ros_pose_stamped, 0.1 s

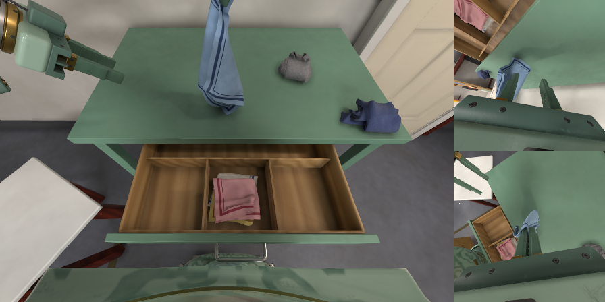R 593 3 1063, 14 44 -89, 95 -31 0, 2. L 521 227 972, 38 -55 -74, 82 57 0, 44. Base. Head 0 60. Camera 212 0 1186, 50 0 -87, 0 -100 0
right_pose: {position: {x: 0.5930, y: 0.0026, z: 1.0634}, orientation: {x: -0.786, y: -0.572, z: -0.190, w: 0.140}}
right_gripper: {position: 0.0019}
left_pose: {position: {x: 0.5211, y: 0.2271, z: 0.9720}, orientation: {x: 0.432, y: 0.828, z: -0.166, w: 0.317}}
left_gripper: {position: 0.0437}
base: {forward: 0.0000, left: 0.0000, turn_left: 0.000}
head: {pan: 0.001, tilt: 1.047}

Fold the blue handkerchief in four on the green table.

right_pose: {position: {x: 0.5929, y: 0.0026, z: 1.0633}, orientation: {x: -0.786, y: -0.571, z: -0.190, w: 0.140}}
right_gripper: {position: 0.0001}
left_pose: {position: {x: 0.5220, y: 0.2248, z: 0.9711}, orientation: {x: 0.436, y: 0.824, z: -0.172, w: 0.318}}
